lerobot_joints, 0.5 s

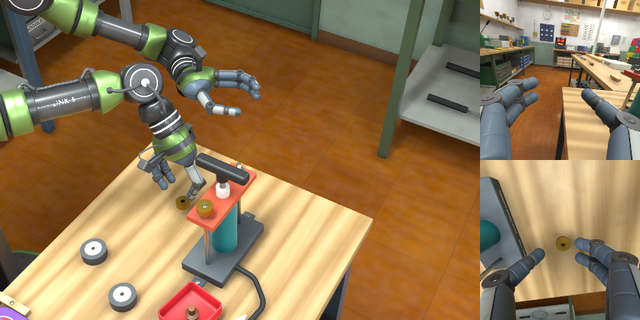R joints -37 8 80 -37 -70 -111, 489 5 73, 0 -1 -100, -91 41 0, 41, tips 0 -30 146, 12 29 146, -12 28 146. L joints 21 2 60 95 -82 -28, 581 199 150, 94 -34 0, -34 -94 1, 60, tips 0 39 146, 12 -38 146, -12 -38 147. Torso joints 836. Base. Camera 778 -795 1003, -14 69 -71, 98 20 0
{"right_j1.pos": -36.7, "right_j2.pos": 7.6, "right_j3.pos": 79.5, "right_j4.pos": -37.3, "right_j5.pos": -69.7, "right_j6.pos": -111.0, "right_grip.pos": 33, "right_thumb_x.pos": 0.0, "right_thumb_y.pos": -30.1, "right_thumb_z.pos": 145.6, "right_index_x.pos": 11.5, "right_index_y.pos": 28.5, "right_index_z.pos": 146.3, "right_middle_x.pos": -11.5, "right_middle_y.pos": 28.3, "right_middle_z.pos": 146.2, "left_j1.pos": 20.9, "left_j2.pos": 2.0, "left_j3.pos": 60.0, "left_j4.pos": 94.5, "left_j5.pos": -81.9, "left_j6.pos": -28.1, "left_grip.pos": 47, "left_thumb_x.pos": 0.0, "left_thumb_y.pos": 38.9, "left_thumb_z.pos": 145.8, "left_index_x.pos": 11.5, "left_index_y.pos": -38.1, "left_index_z.pos": 146.0, "left_middle_x.pos": -11.5, "left_middle_y.pos": -38.0, "left_middle_z.pos": 146.9, "t1.pos": 836.2, "forward.pos": 0.0, "left.pos": 0.0, "turn_left.pos": 0.0}

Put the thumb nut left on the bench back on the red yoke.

{"right_j1.pos": -38.0, "right_j2.pos": 9.6, "right_j3.pos": 74.3, "right_j4.pos": -38.2, "right_j5.pos": -67.4, "right_j6.pos": -108.0, "right_grip.pos": 33, "right_thumb_x.pos": 0.0, "right_thumb_y.pos": -29.5, "right_thumb_z.pos": 145.4, "right_index_x.pos": 11.5, "right_index_y.pos": 29.1, "right_index_z.pos": 146.2, "right_middle_x.pos": -11.5, "right_middle_y.pos": 28.5, "right_middle_z.pos": 145.8, "left_j1.pos": 21.0, "left_j2.pos": 2.0, "left_j3.pos": 59.9, "left_j4.pos": 94.5, "left_j5.pos": -82.0, "left_j6.pos": -28.1, "left_grip.pos": 48, "left_thumb_x.pos": 0.0, "left_thumb_y.pos": 38.9, "left_thumb_z.pos": 145.8, "left_index_x.pos": 11.5, "left_index_y.pos": -38.4, "left_index_z.pos": 146.1, "left_middle_x.pos": -11.5, "left_middle_y.pos": -37.8, "left_middle_z.pos": 147.0, "t1.pos": 836.2, "forward.pos": -0.1, "left.pos": 0.1, "turn_left.pos": 0.0}
